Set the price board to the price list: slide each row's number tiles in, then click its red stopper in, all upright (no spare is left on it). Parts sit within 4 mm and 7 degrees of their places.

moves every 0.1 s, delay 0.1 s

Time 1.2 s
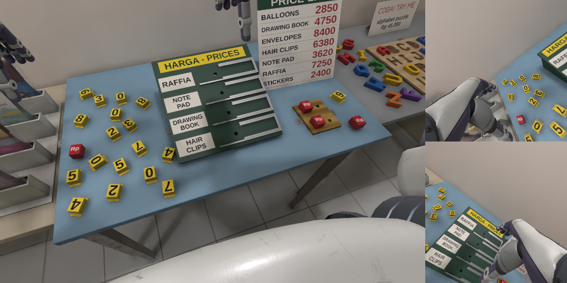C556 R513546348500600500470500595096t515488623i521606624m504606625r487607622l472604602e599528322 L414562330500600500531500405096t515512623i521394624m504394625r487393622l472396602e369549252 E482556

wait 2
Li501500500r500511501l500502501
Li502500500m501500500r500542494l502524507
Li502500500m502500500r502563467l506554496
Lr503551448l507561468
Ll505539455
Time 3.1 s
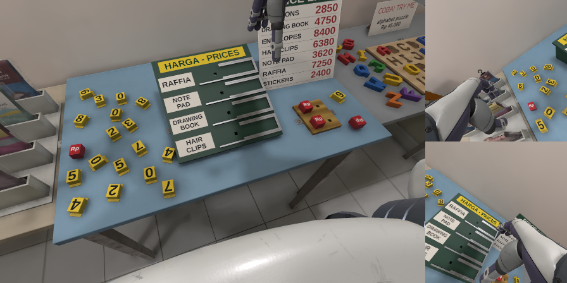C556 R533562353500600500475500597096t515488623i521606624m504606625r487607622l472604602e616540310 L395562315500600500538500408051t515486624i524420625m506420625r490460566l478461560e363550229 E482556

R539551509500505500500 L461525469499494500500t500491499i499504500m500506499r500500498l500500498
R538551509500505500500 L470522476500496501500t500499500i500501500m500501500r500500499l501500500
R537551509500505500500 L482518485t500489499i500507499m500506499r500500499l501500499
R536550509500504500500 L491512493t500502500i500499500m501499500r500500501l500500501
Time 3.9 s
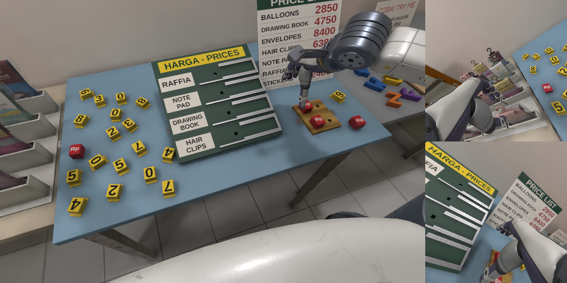C556 R561601359500600499486501599096t515488623i521606624m504606625r487607622l472604602e632550286 L378575301500600500546500411044t515482624i524423625m507423625r490460566l478461560e363549203 E482556

hold
hold
hold
hold
hold
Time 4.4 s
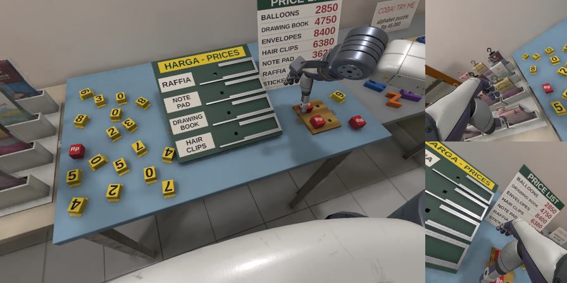C556 R564605360500600500487500599096t515488623i521606624m504606625r487607622l472604602e633550285 L378575301500600500546500411045t515483624i524423625m507423625r490460566l478461560e363549203 E482556

R500495500e500494500 L500496500e500494499
R500487500e500487500 L500488500e500486499
R500479500e500479500 L500479499e500479500
R500474499e500476500 L500473499e500476501
R500470500e500475499 L500470500e500475502
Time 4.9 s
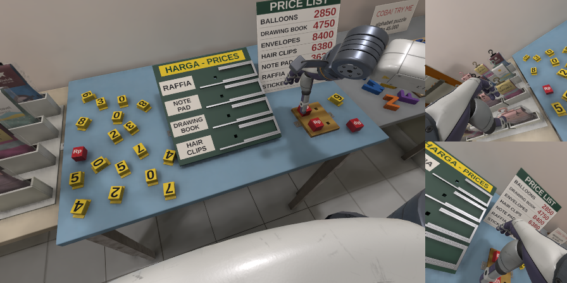C556 R563605360500600500487500599096t515488623i521606624m504606625r487607622l472604602e633550285 L378575301500600500546500411045t515483624i524423625m507423625r490460566l478461560e363549203 E482556

R500473500e500476500 L500472500e500476502
R500476500e500477500 L500477500e500477500
R500478500e500477500 L500479500e500477500
R500478500e500477500 L500478500e500476500
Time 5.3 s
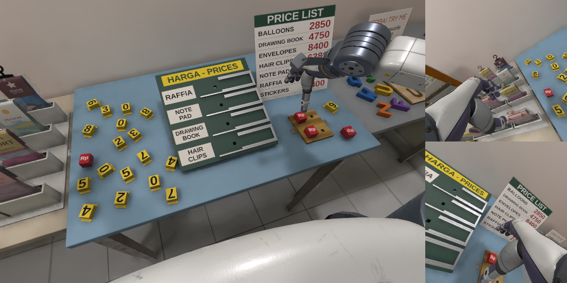C556 R563603360500600500487500599096t515488623i521606624m504606625r487607622l472604602e633550284 L378573301500600500546500411045t515483624i524423625m507423625r490460566l478461560e363549203 E482556

R500481500e500477500 L500480500e500477499
R500487500e500481500 L500486500e500480498
hold
R500499500
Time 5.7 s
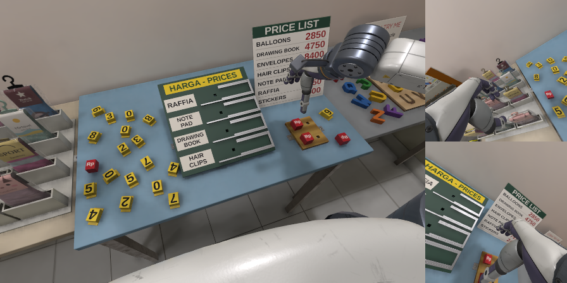C556 R563605360500600500487500599096t515488623i521606624m504606625r487607622l472604602e633550285 L378575301500600500546500411045t515483624i524423625m507423625r490460566l478461560e363549203 E482556

hold
hold
hold
hold
R500500500 B500500494
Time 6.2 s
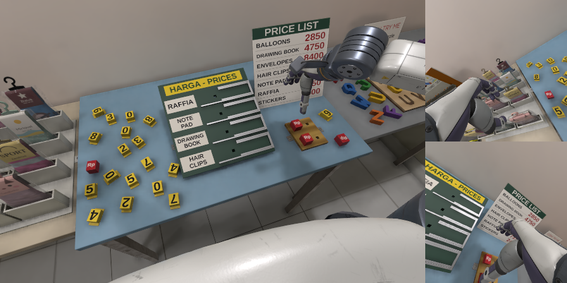C556 R563605360500600500487500599096t515488623i521606624m504606625r487607622l472604602e633550285 L378575301500600500546500411045t515483624i524423625m507423625r490460566l478461560e363549203 E482556

B500500482
B500499467
B500499454
B500499443
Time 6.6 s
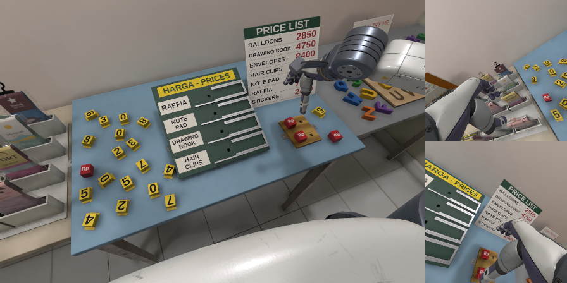C556 R564605360500600500487500599096t515488623i521606624m504606625r487607622l472604602e634550285 L378575301500600500546500411045t515483624i524423625m507423625r490460566l478461560e364549203 E482556

B500499434
B500499428
B500499426
B500499427
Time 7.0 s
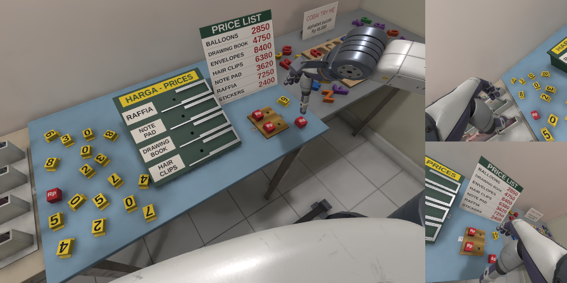C556 R563605360500600500487500599096t515488623i521606624m504606625r487607622l472604602e633550284 L378575301500600500546500411045t515483624i524423625m507423625r490460566l478461560e363549203 E482556

B501499432
B501499440
B500499450
B500500463
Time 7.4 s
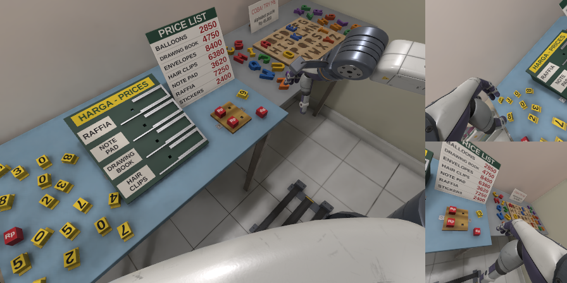C556 R563605360500600500487500599096t515488623i521606624m504606625r487607622l472604602e634550282 L378575301500600500546500411045t515483624i524423625m507423625r490460566l478461560e363549205 E482556

B500500477
hold
hold
B500500500
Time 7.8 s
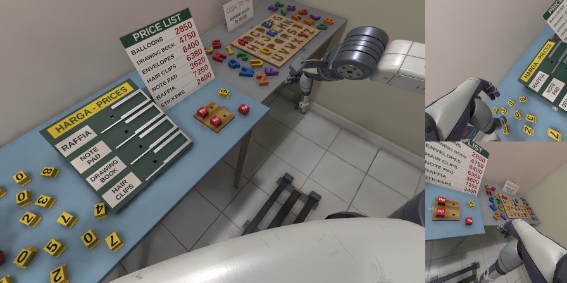C556 R563605360500600500487500599096t515488623i521606624m504606625r487607622l472604602e633550285 L378575301500600500546500411045t515483624i524423625m507423625r490460566l478461560e363549203 E482556

E510499
E535495
E569490
E600485
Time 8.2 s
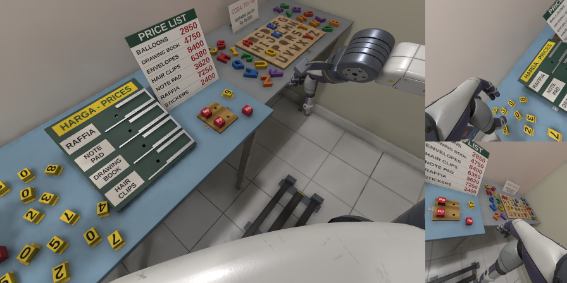C556 R569605357500600500491500600096t515488623i521606624m504606625r487607622l472604602e635550279 L381575306500600500542500409045t515483624i524423625m507423625r490460566l478461560e362549209 E484555

E619482
E621481
E605484
E573489
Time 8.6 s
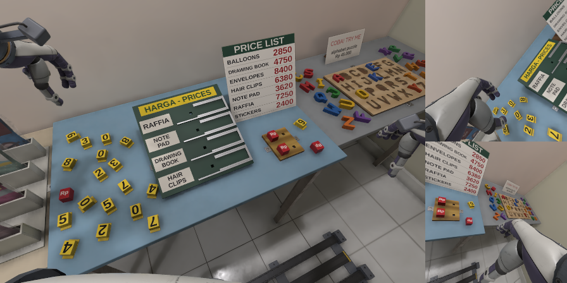C552 R618606314500600500536500593096t515488623i521606624m504606625r487607622l472604602e643552214 L426576351500600500498500400045t515483624i524423625m507423625r490460566l478461560e367551271 E510551

hold
hold
hold
hold
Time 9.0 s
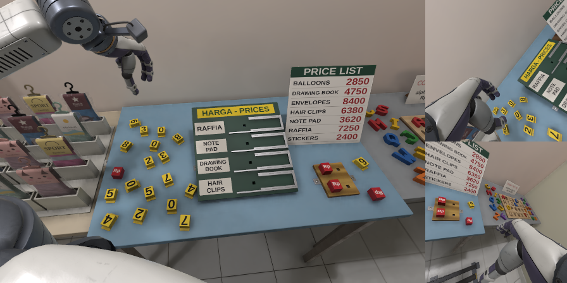C550 R635607282500600500558500582096t515488623i521606624m504606625r487607622l472604602e635552180 L459577365500600500474500404045t515483624i524423625m507423625r490460566l478461560e381551303 E524549

hold
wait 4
Le502505503
Re500499500 Le502509503
hold
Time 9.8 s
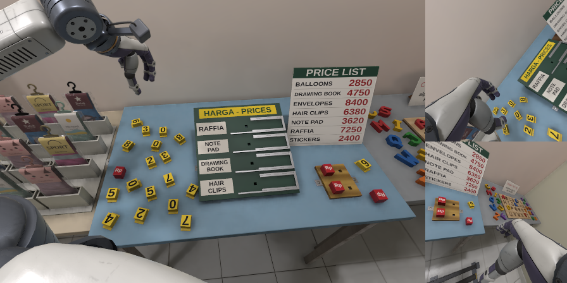C550 R635607282500600500558500581096t515488623i521606624m504606625r487607622l472604602e635552179 L459577365500600500473500404045t515483624i524423625m507423625r490460566l478461560e382552303 E525549

Re500500500 Le503512503
Le503512503
Le504515504
Le505516505
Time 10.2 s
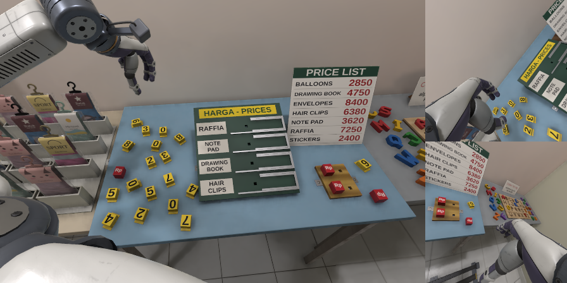C550 R635607282500600500558500581096t515488623i521606624m504606625r487607622l472604602e635552179 L459577365500600500473500404045t515483624i524423625m507423625r490460566l478461560e383556305 E525549

Le508520507
Le510525508
Le512531509
Le518536512
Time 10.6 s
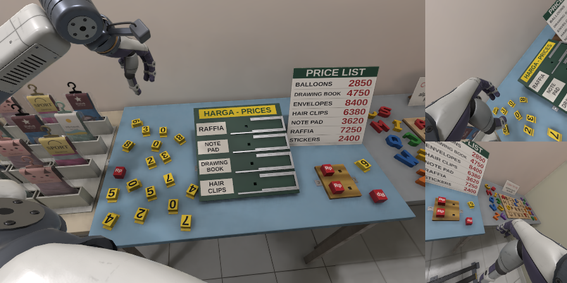C549 R636608282500600500558500581096t515488623i521606624m504606625r487607622l472604602e635552179 L459577365500600500473500404045t515483624i524423625m507423625r490460566l478461560e387567308 E525549

Le524539514
Le528539514
Le530538513
Le533536513
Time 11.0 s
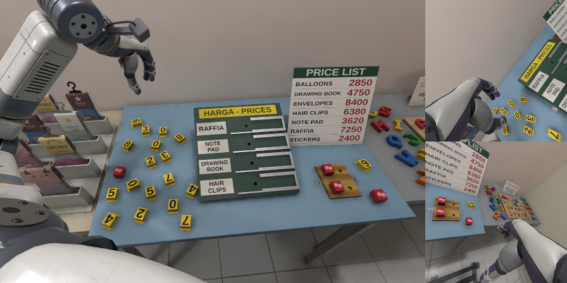C550 R635607282500600500558500581096t515488623i521606624m504606625r487607622l472604602e635552179 L459577365500600500473500404045t515483624i524423625m507423625r490460566l478461560e394579312 E525549

Le535532512
Le530524510
hold
hold
